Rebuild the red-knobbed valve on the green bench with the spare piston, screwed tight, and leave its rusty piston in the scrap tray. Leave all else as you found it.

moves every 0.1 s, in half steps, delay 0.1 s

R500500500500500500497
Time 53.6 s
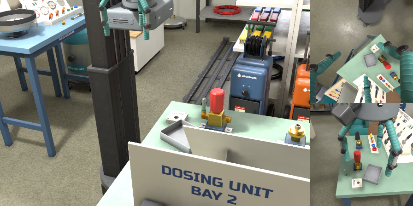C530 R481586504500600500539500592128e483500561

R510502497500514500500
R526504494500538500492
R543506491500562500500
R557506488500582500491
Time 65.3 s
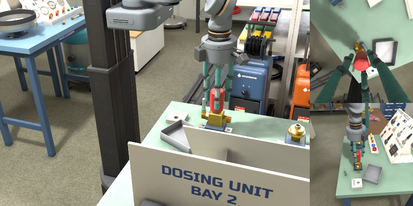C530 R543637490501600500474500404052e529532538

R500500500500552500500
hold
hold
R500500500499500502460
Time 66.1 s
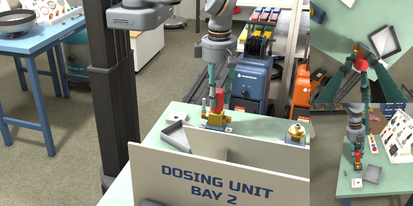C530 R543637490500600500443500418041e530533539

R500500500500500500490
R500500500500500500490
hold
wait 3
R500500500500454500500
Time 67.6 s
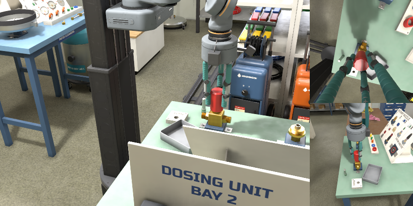C530 R543637490500600501569500428041e528530536

R500498500497388500500
R500496500497390500500
R500496500497388500500
R500496500498388499500
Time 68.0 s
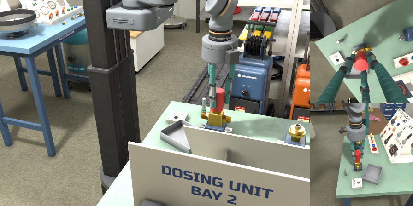C530 R543637490500600501600500502041e527529535

R500496500498388499500
R500496500498390499500
R500496500498390499500
R500496500498388499500
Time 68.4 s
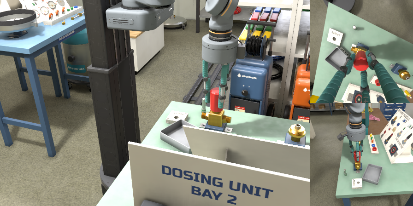C530 R543637490500600501566500576041e526528534

R500496500498388499500
R500494500498388499500
R500494500498390499500
R500494500498390499500
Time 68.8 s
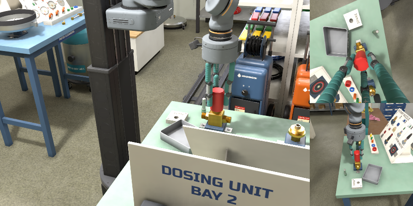C530 R543637490500600500488500599041e524528533

R500494500498388499500
R500494500500388500500
R500494500500396500500
R500494500498436499500
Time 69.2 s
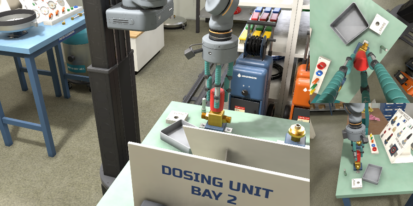C530 R543637490499600500419499558041e523528532

R500494500500478500500
R500494500500496500500
hold
hold
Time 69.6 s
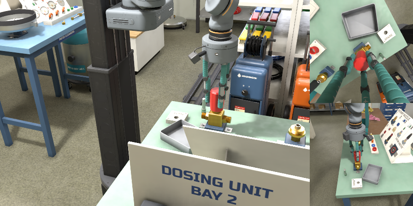C530 R543637490500600500405500532041e522528532

R499500502
hold
hold
hold
R500500500500500500511
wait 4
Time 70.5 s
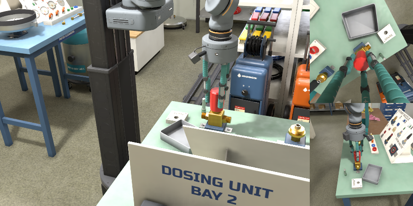C530 R543637490500600500405500532041e522528532

hold
hold
hold
R499500502500504500500
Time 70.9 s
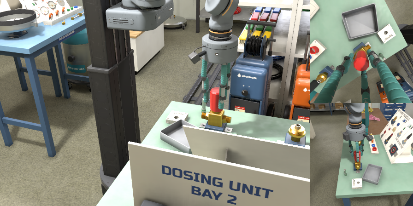C530 R543637490500600500405500532052e522528532

R500498500500538500500
R500496500500580500500
R501496498500604500500
R500498500500612500500
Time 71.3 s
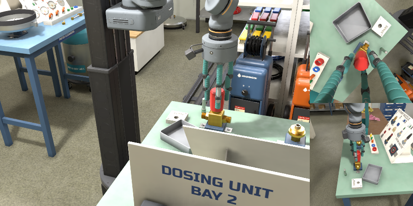C530 R543636490500600500425500566052e523527532

R500500500500612500500
R500500500500612500500
R500500500500610500500
R500502500500610500500
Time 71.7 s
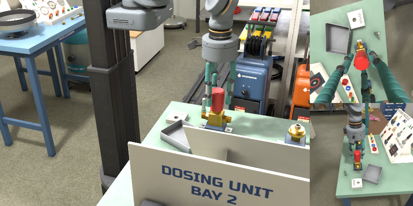C530 R543636490500600500499500600052e524527533

R500502500500612500500
R500500500500612500500
R500500500500610500500
R500500500500610500500
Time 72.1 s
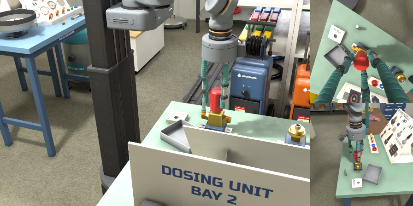C530 R543636490500600501573500568052e526528534

R500500500500612500500
R500500500500612500500
R500500500500610500500
R500502500499610502500
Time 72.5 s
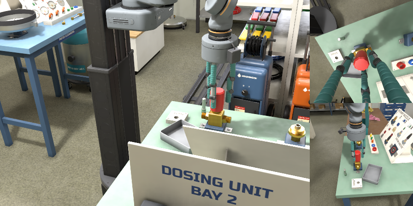C530 R543636490500600501600500492052e527529535

R500502500499610502500
R502500501500612500500
R500500500500612500500
R500500500500610500500
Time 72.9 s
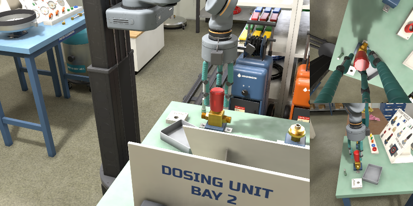C530 R543636490500600501561500421052e528530536

R500500500500610500500
R500500500500612500500
R500502500499610502500
R500500500499608502500
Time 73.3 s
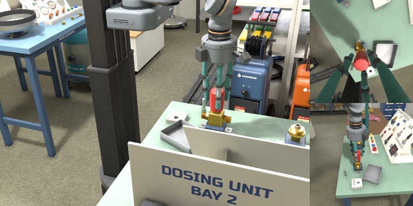C530 R543637490500600501483501401052e529532537

R500500500500574500500
R500500500500530500500
hold
R500500500500498500460
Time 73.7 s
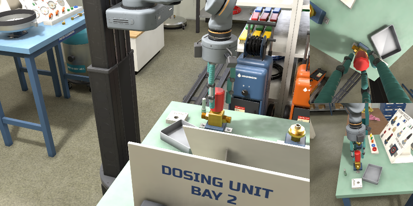C530 R543637490500600500443500418052e530533539

R500500500500498500460
R500500500500500500460
R500500500500500500460
R500500500500500500490
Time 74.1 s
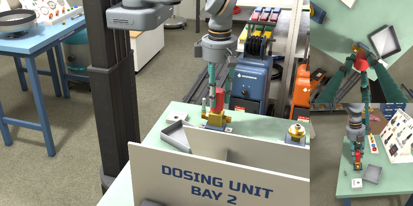C530 R543637490500600500443500418042e530533539

R500500500500500500490
R500500500500500500490
hold
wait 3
R500500500500454500500
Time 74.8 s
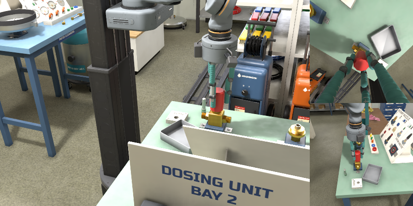C530 R543637490500600500443500418041e530533539

R500500500500408500500
R500500500499390502500
R500500500499388502500
R500498500500388500500
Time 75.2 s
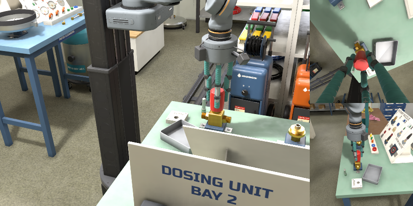C530 R543637490500600500493500400041e530532538

R500498500500390500500
R500498500500390500500
R500498500500388500500
R500498500500388500500
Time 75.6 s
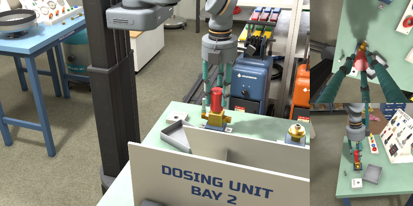C530 R543636490500600500569500428041e529530536

R500498500500388500500
R500498500500388500500
R500498500500388500500
R500496500500390500500
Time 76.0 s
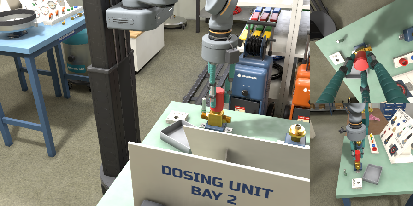C530 R543636490500600500600500503041e527529535

R500496500498390499500
R500496500498388499500
R500496500500388500500
R500496500500390500500
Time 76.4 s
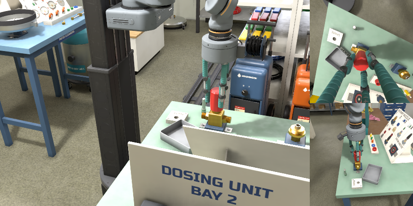C530 R543636490500600500565500576041e526528534

R500496500498390499500
R500496500498388499500
R500494500498388499500
R500494500498388499500
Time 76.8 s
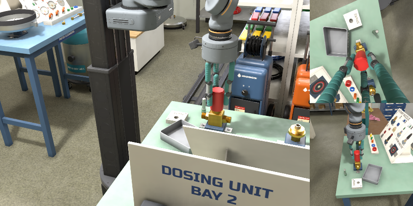C530 R543636490500600500488500599041e524528533

R500494500498390499500
R500494500498390499500
R500494500498396499500
R500494500498434499500
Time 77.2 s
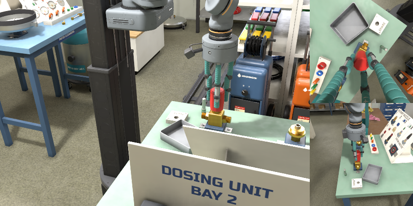C530 R543636490500600500419500559041e523527532

R500494500498476499500
hold
hold
R499500502500500500500
hold
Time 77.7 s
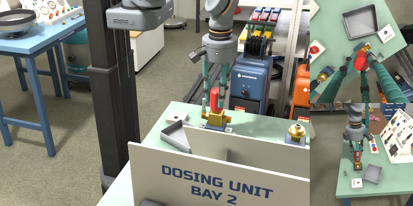C530 R543636490500600500405500533041e522527532

hold
hold
R499500502500500500511
hold
hold
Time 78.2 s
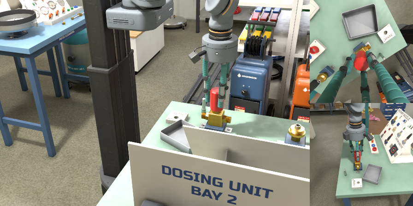C530 R543636490500600500405500532042e522528532

hold
R501498498500518500500
R501496498500560500500
R500496500498596499500
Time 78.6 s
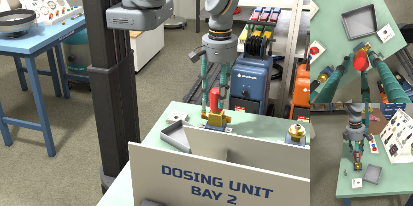C530 R543636490500600500407500537052e522527532

R500498500500608500500
R500500500500610500500
R500502500500612500500
R500502500500612500500
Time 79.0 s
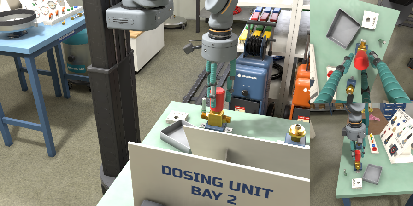C530 R543636490500600500458500591052e523527533

R500500500500612500500
R500500500500612500500
R500500500500610500500
R500500500500610500500
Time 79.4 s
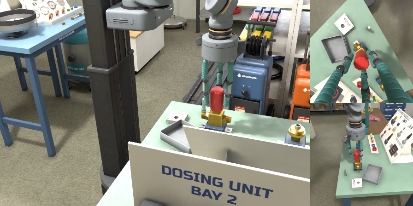C530 R543636490500600500540500592052e525527534

R500500500500610500500
R500500500500610500500
R500500500500612500500
R500502500500612500500
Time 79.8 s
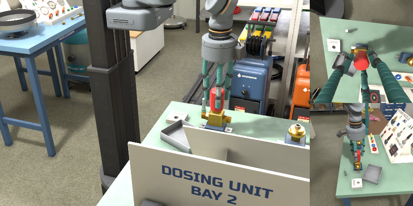C530 R543636490500600500594500533052e527528535

R500502500498610499500
R500500500498610499500
R500500500500612500500
R500500500500612500500
